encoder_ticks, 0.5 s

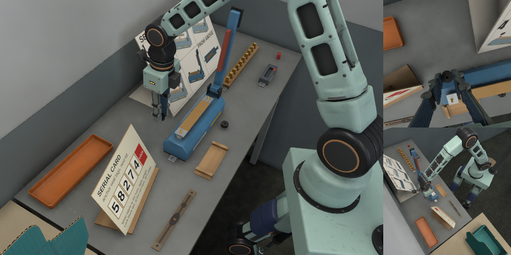R joints 43 35 13 103 -12 42 0, 445 -271 120, 0 -1 -100, -41 -91 1, 24. Torso joints 385. Base. Camera 359 462 841, -1 -69 -72, -99 -7 8
2538,2450,2195,3221,1917,2531,2052,24,385,0,0,2048

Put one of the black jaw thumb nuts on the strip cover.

2596,2361,2253,3324,1903,2525,1873,15,385,0,0,2048
